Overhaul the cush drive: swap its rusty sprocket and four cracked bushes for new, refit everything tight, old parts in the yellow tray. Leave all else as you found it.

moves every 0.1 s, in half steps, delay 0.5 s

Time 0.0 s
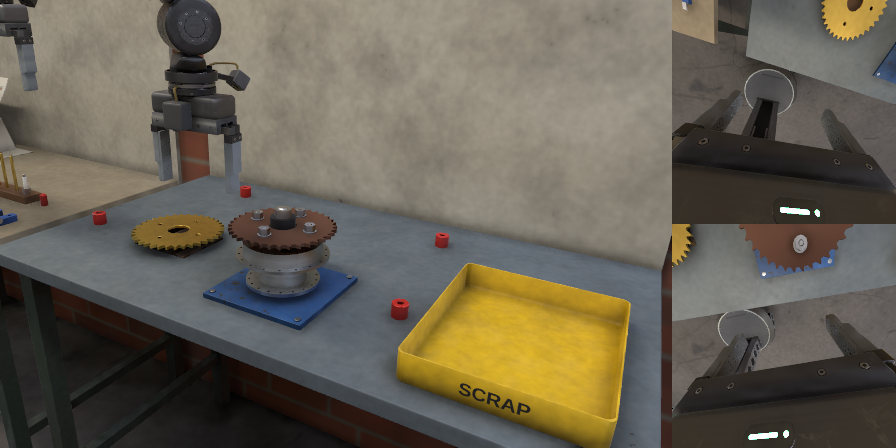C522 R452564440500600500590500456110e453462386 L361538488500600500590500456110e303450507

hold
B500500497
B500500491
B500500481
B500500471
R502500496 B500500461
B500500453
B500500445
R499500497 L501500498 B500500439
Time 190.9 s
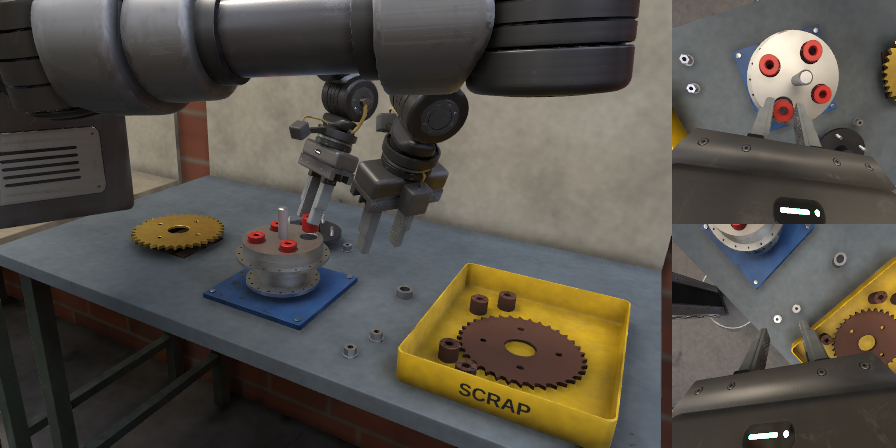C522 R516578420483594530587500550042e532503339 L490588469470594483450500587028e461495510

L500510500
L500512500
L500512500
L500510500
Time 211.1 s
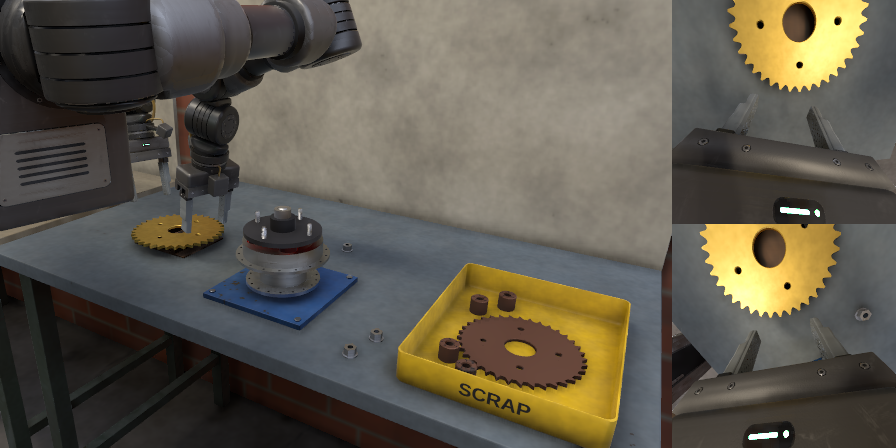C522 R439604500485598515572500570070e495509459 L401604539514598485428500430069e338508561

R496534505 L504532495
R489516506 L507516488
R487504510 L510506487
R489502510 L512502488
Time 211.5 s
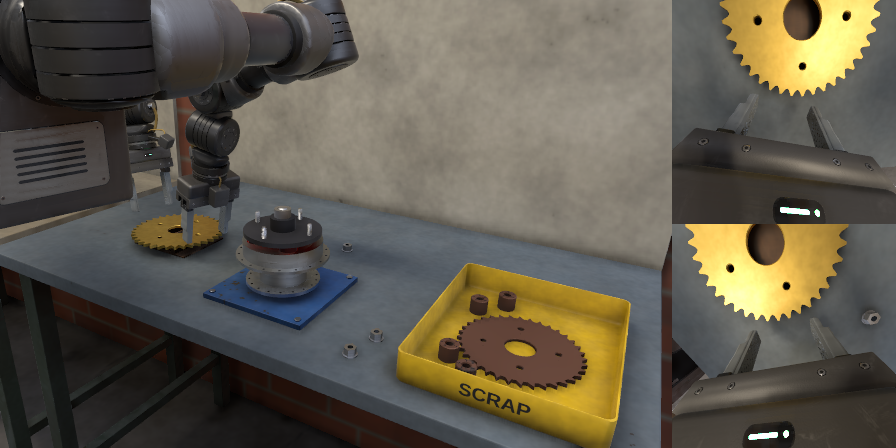C522 R439611500485598514572501570070e494513460 L401611538514598485428499430069e340510561

R491500511e483494510 L513500490
R489500510 L511500490
R488498512 L512498488
hold
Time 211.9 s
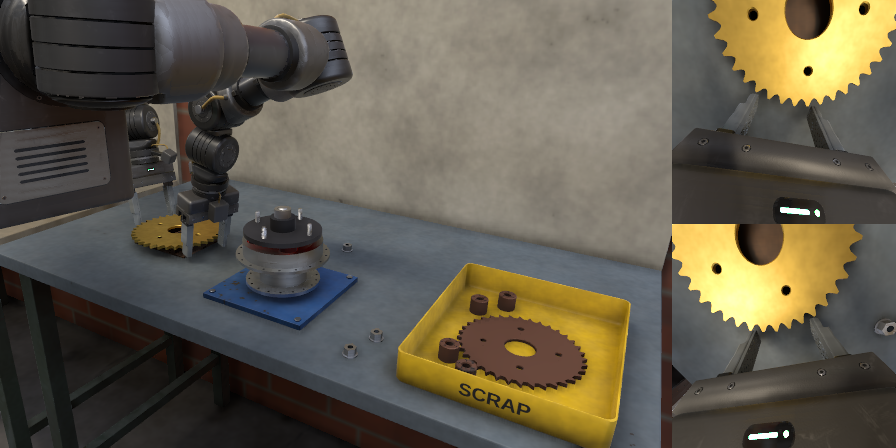C522 R437617502485598514572500570070e492520460 L403617537515598485428500430069e343515562

hold
R488456512 L512458488
R488416512 L512416488
R486392511 L512392488e484430497
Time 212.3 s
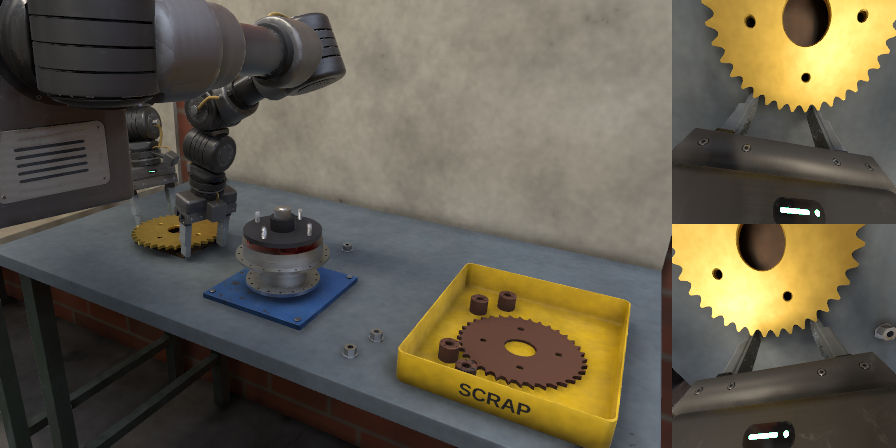C522 R437618502487598513571500570071e489519462 L404618536514598486428500430069e345516562

R485392509 L511394485
R487392510 L512394488
R488392512e503424488 L511394490
R486394511e500420485 L511396490
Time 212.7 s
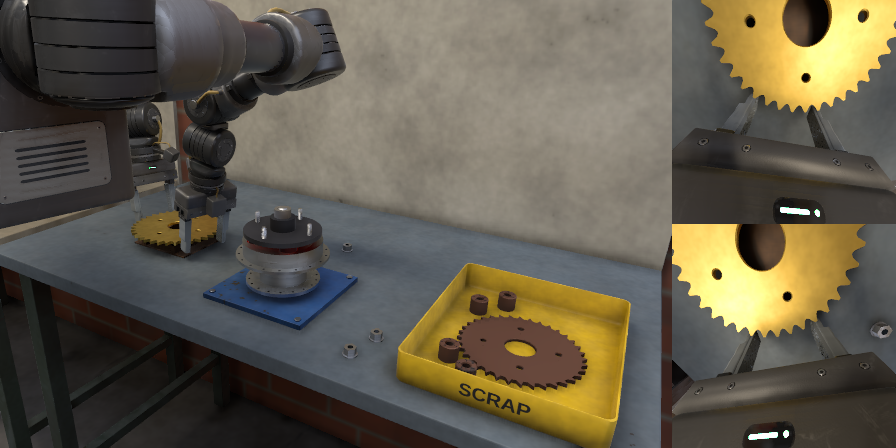C522 R437613503487598513571501570071e489517462 L404613536513598487429500430069e345514562

R486396511e501428483 L509398489
R485410509 L510414487
R487434510 L512436488
R487462510 L512466488
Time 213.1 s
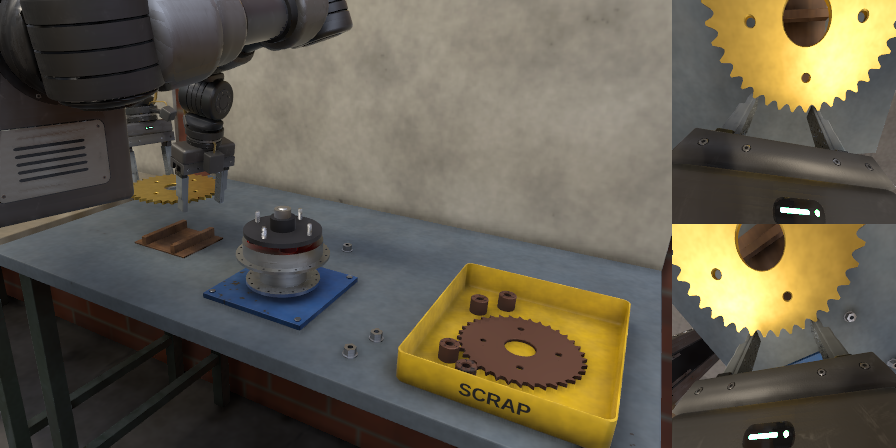C522 R437592503487598513571500570071e491502461 L404591536513598487429500430069e341501561

R488484512 L513486490
hold
L511496490
hold
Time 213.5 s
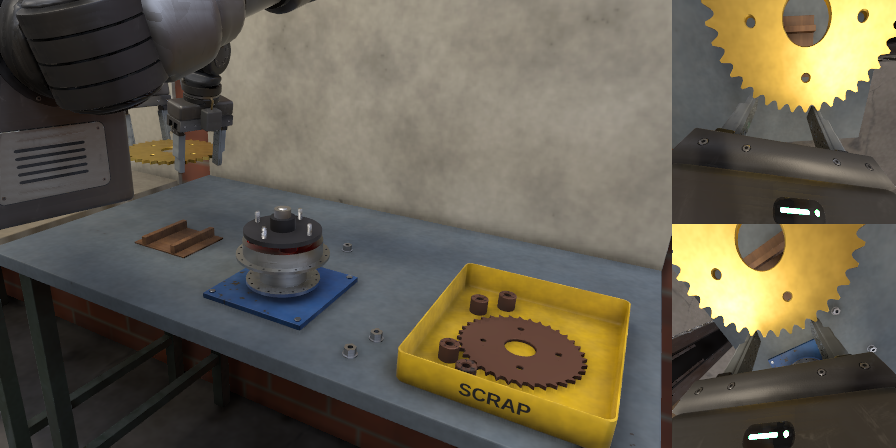C522 R437573502488598513571500570071e491487457 L404573536513598487429500430069e337490558

hold
B500500499
B501500496
B502500493
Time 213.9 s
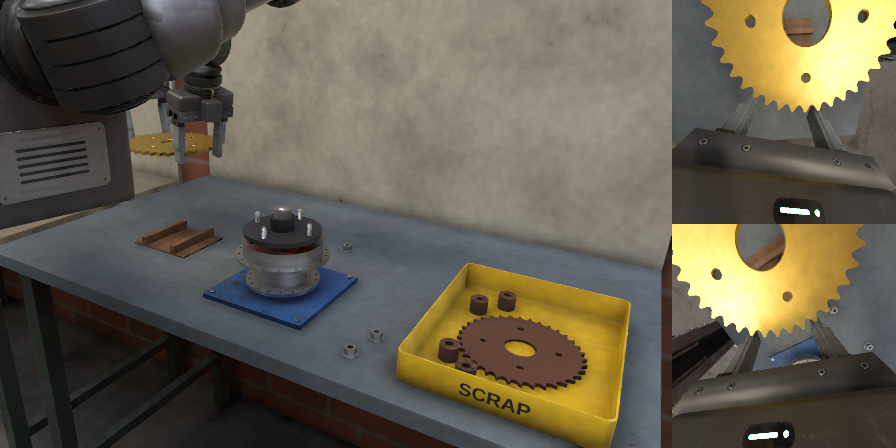C522 R437571503487598512571500570071e491485457 L404570536513598487429500430069e337488558

B503500490
B503500488
B504500486
B505500485
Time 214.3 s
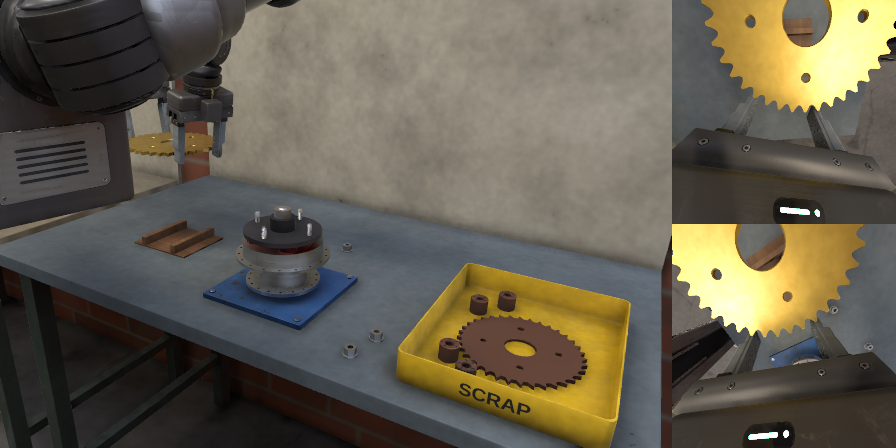C522 R437571503487598513571500570071e491485457 L404570536513598487429500430069e337488558

B505500484
B505500483
B505500483
B505500483
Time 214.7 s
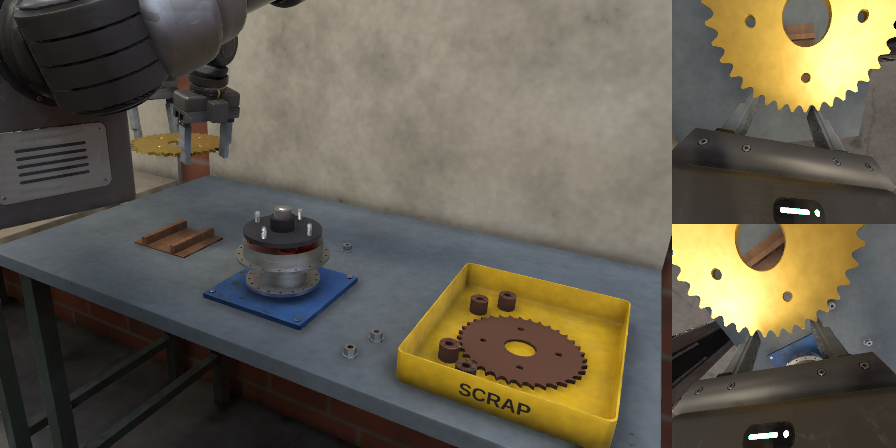C522 R441571502488598513573500568071e493485455 L409570536512598486427500432069e341488560

B504500483
B504500485
B504500487
B504500489
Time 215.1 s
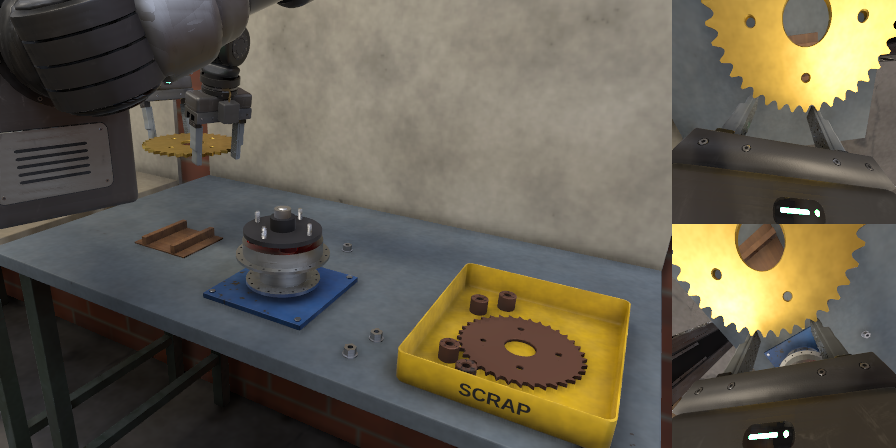C522 R446571501488598513577500564071e497485451 L416570537512598486423500436069e350488563

B503500491
R488494512 B502500493
hold
B500500497
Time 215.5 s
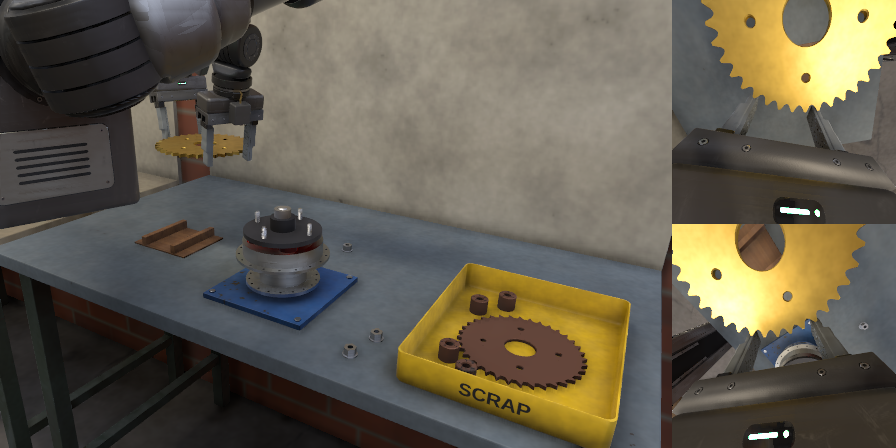C522 R452571499489598514579500561071e500485447 L423570537511598485420500439069e358488566

B501500495
B503500492
B503500491
B502500493
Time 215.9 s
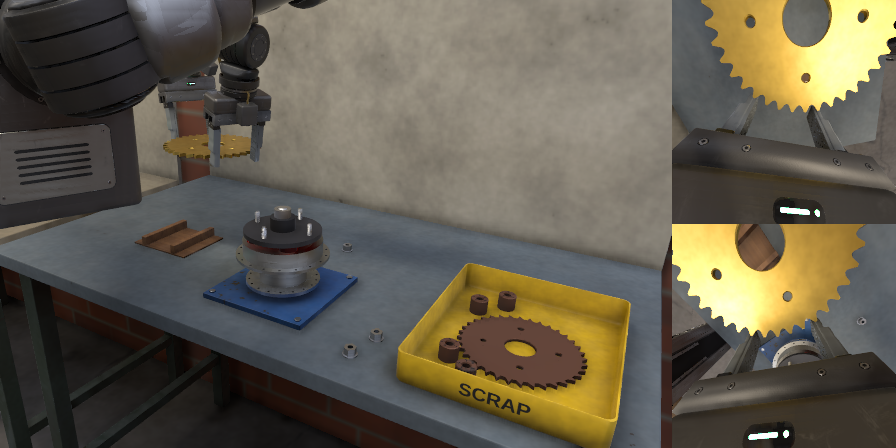C522 R455571498489598514581500559071e502485445 L427570537511598485419500441069e364488568

hold
hold
hold
hold
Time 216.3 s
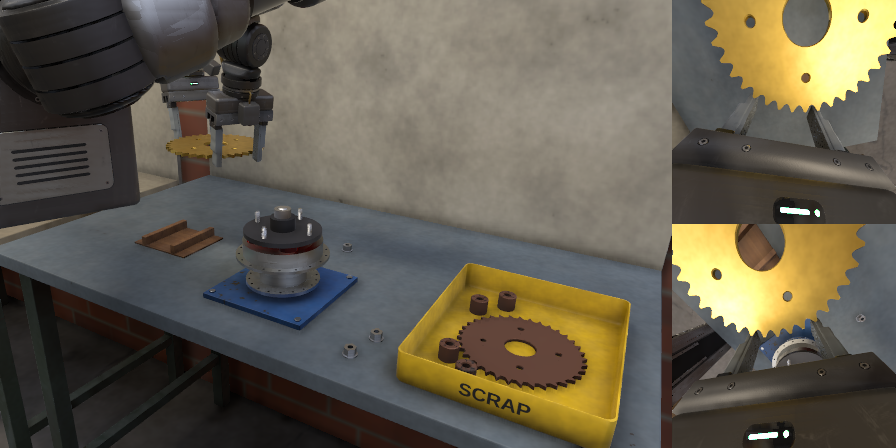C522 R457571498490598514582500557071e503485443 L430570536511598485418500443069e367488569

hold
hold
hold
R502494495505500502500 L521496468495500496500
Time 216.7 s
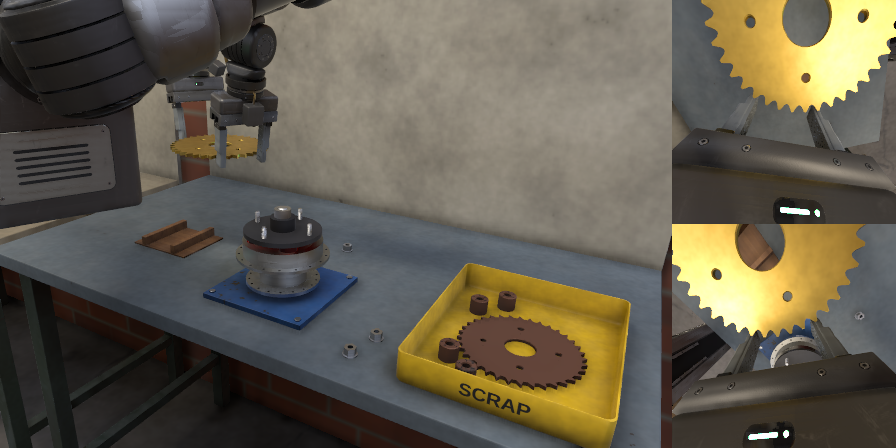C522 R458571497490598515582500557071e503485442 L431570536510598485417500444069e369488569

R520496474505498502500 L535496445495498496500
R541496452507496505500 L553498420496494498500
R554498436507494505500 L564498404496494498500
R560498428505492504500 L570498395495492496500e606482477
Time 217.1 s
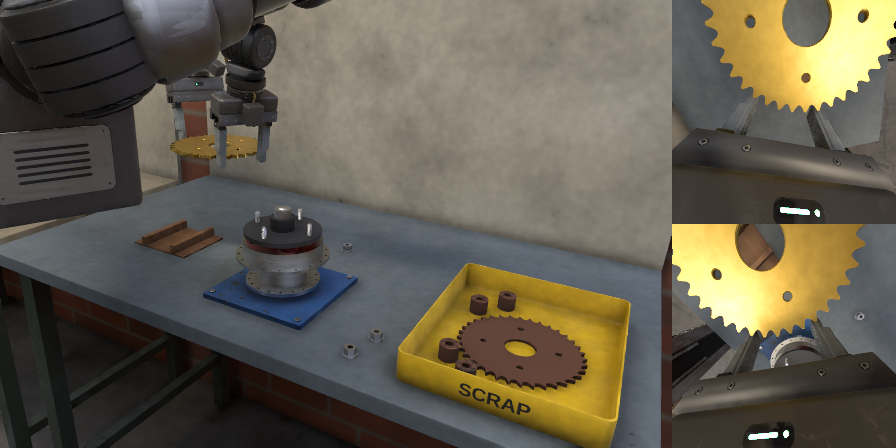C522 R458571497490598515582500557071e503485442 L431570536510598485417500444069e369488569

R559498430505492504500 L570498395495492496500
R554496432505492504500e558498414 L567498398495494496500
R554496432503492503500e551498413 L567498398495494496500
R557496431503492503500e549500408 L569496397496492494500
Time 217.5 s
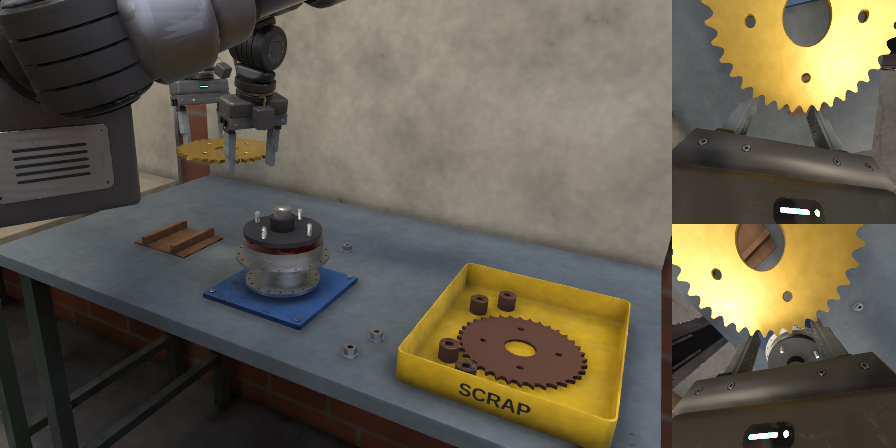C522 R465571489489598515581500559071e510485436 L437571527510598485419500441069e377486568

R557498431505492504500e544506406 L568496399496492494500
R548500440505494504500 L563496407493494495500
R536498453503494503500 L552498422493496495500
R522496470 L538496443496496494500
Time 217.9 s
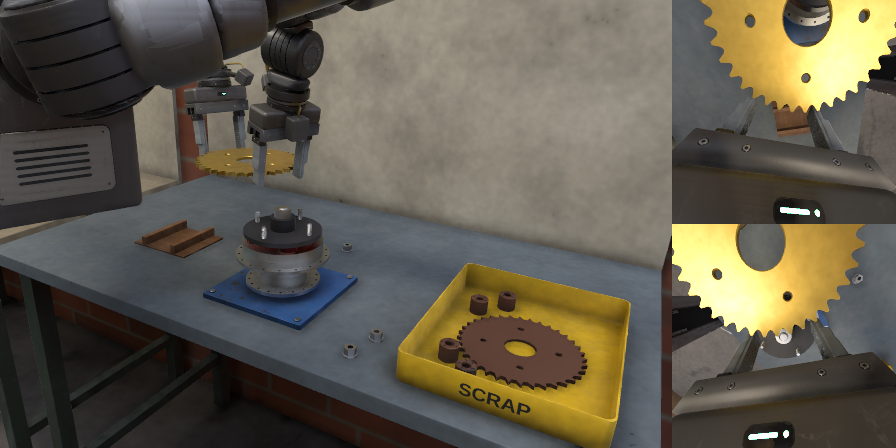C522 R479571472488598514577500564071e523485419 L449571508511598486423500436069e400483562

R509496484503498503500 L529496458496498494500
R500498496 L522494470
R497496503 L516494479
R492496508 L514496484
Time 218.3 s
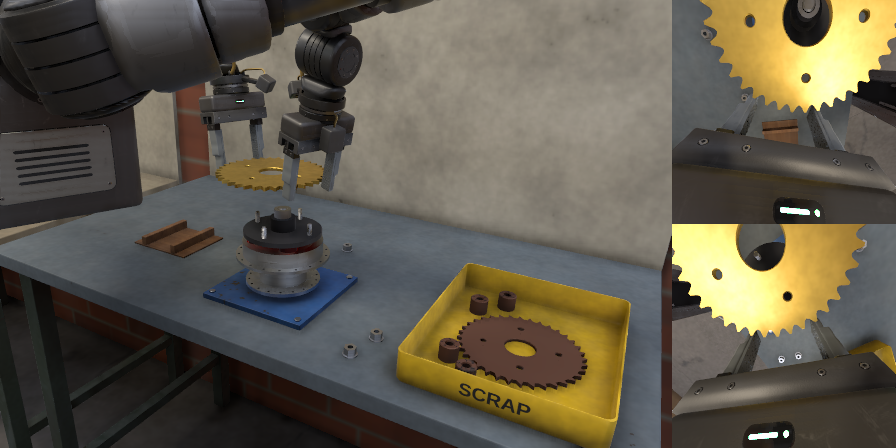C522 R492572456487598514573500568071e532485400 L460572491512598487427500432069e420481550

hold
hold
hold
L510494487
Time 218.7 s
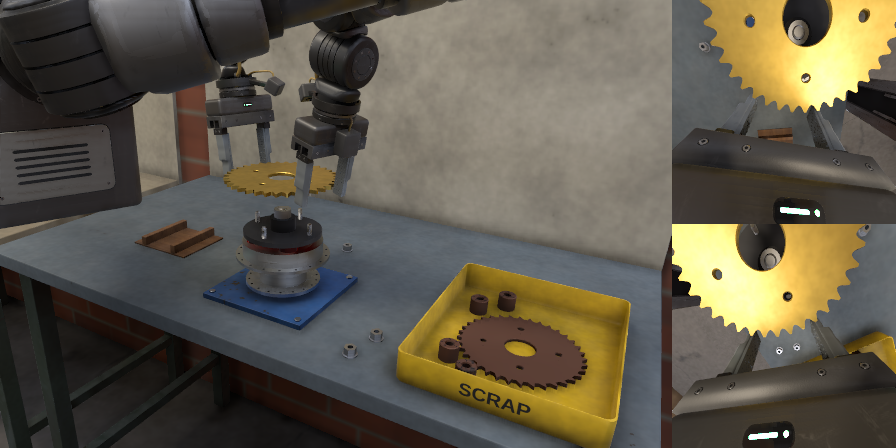C522 R496572451487598513572500569071e534486391 L463572485512598487428500431069e428481544

hold
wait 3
R488518512 L510518487
R488542512505500504500 L510540487495498496500
R488554512505498504500 L510552487
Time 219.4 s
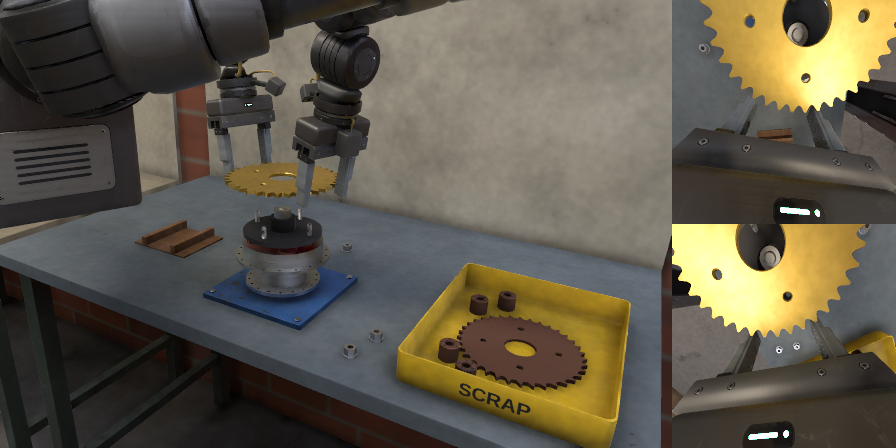C522 R496572451487598513572500569071e535486391 L464572484512598487428500431069e428481544

R490550513 L512550488e516538498
R489542510e504532511 L510544487e514534498
R487534510e502524510 L510532487e512534499
R486524511 L510522487e509530500
R488518512 L509518489e504520502
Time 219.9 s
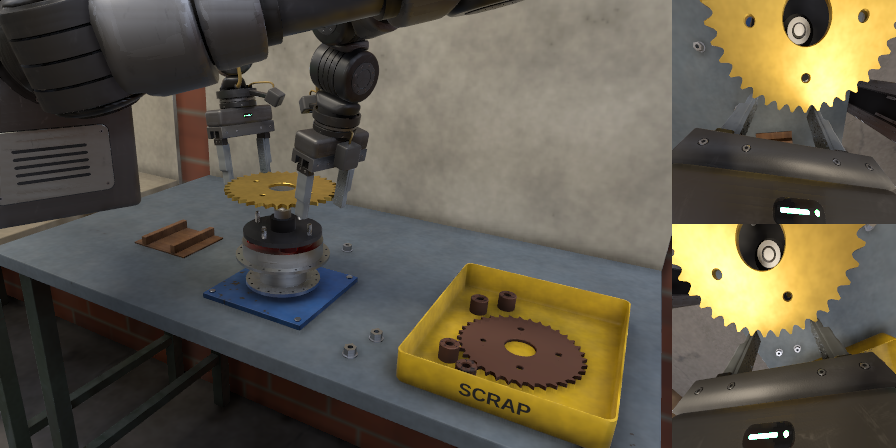C522 R496578451487598513572501570071e535490392 L463578484512598487428500430069e430485544

R488514512 L511516490
R488514512 L512514488
R489514510 L510512487
R489512510 L510512487
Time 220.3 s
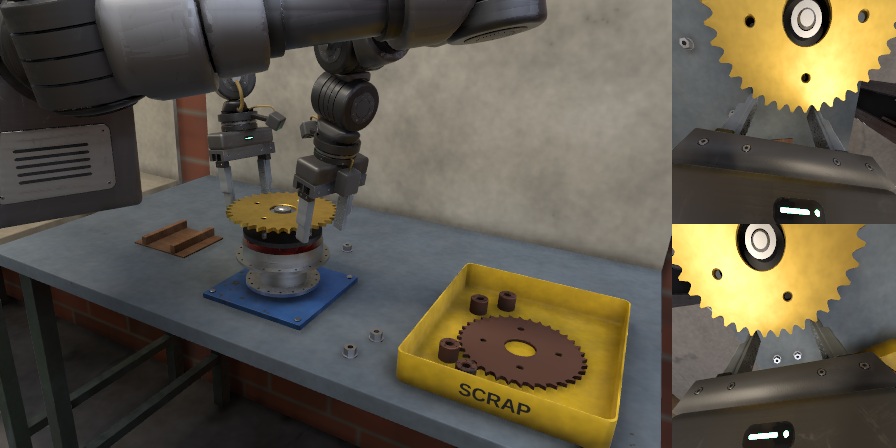C522 R496587451487598513571501570071e536496394 L463587484512598487428500430069e432492544

R488510512 L509508489
R488506512 L511504490
hold
hold
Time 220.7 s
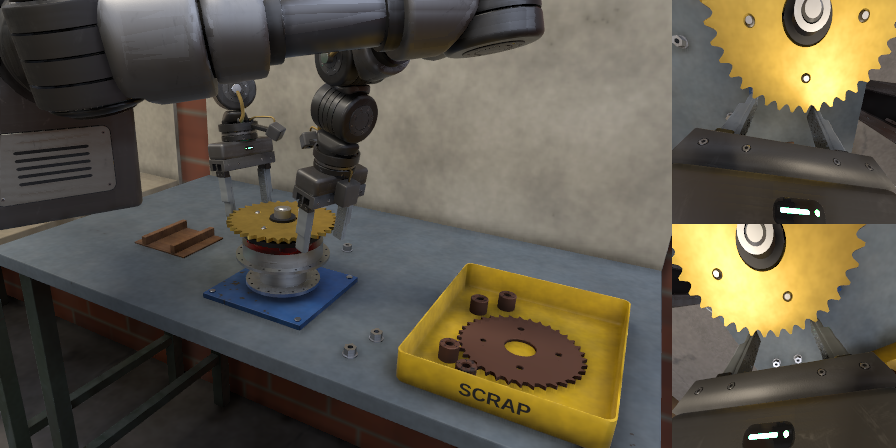C522 R496591451487598513571501570071e537499394 L463591484512598487428500430069e433496544

hold
R494496504 L502496495
R501496498 L497496503
R508496491 L489496510
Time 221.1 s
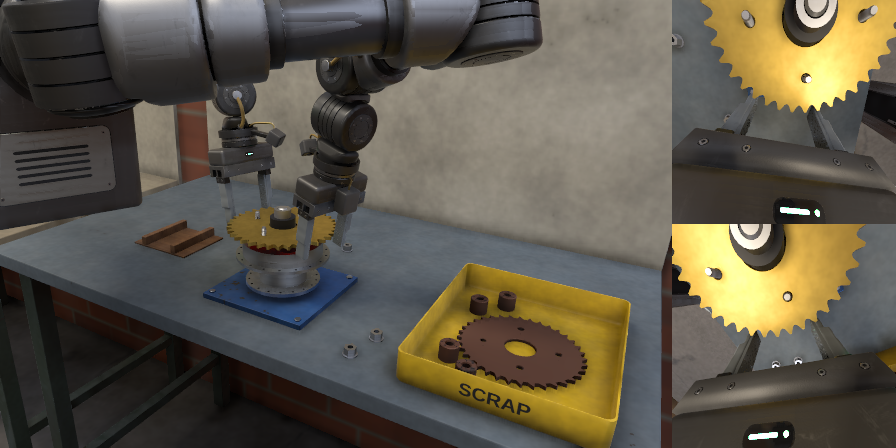C522 R496594451487598513571501570071e537502395 L463593484513598487428500430070e434498544

R513496486 L485498515
R509498489 L489500510
hold
hold
hold
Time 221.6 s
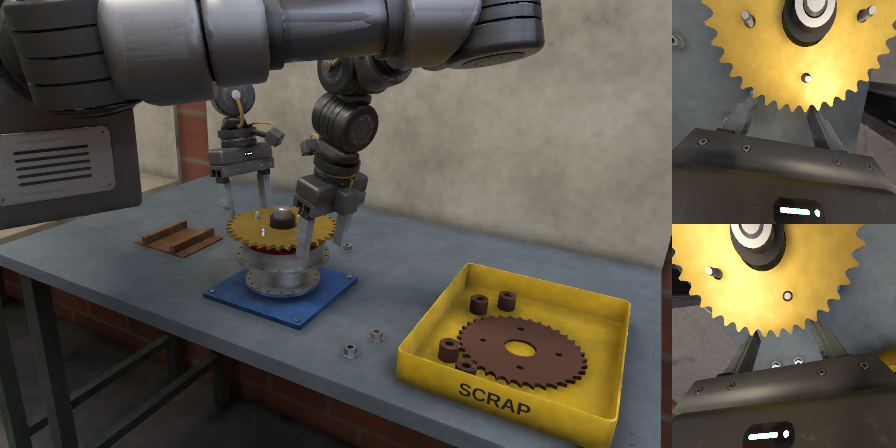C522 R497593451486598514571500570070e537502393 L463593484514598485429500430069e433499546

R500472500501490498500 L500470500500498500500
R500446500502474495500 L502440501501492503497
R501430498505446489500 L516418509502480505500
R503434493506418485491e488436497 L533418519502470510500e494428484
